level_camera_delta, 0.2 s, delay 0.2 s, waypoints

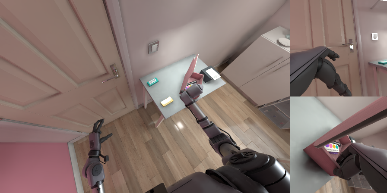R 403 714 366, 35 93 -15, 39 0 92, 6, tips 15 34 124, 21 55 125, 5 55 125, -11 40 66, -27 38 59. L -257 670 89, 29 62 73, 44 59 -67, 96, tips 15 12 123, 26 -105 124, 5 -106 125, -11 -40 66, -27 -38 60. Base. Camera 782, 0 90 43, 100 0 0

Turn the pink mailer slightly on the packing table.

R492500504500506500494t502519493i499491497m500490495r500500495l500500496 L500500500501499501500t500500500i500500500m500500500r500500500l500500500 B500501500
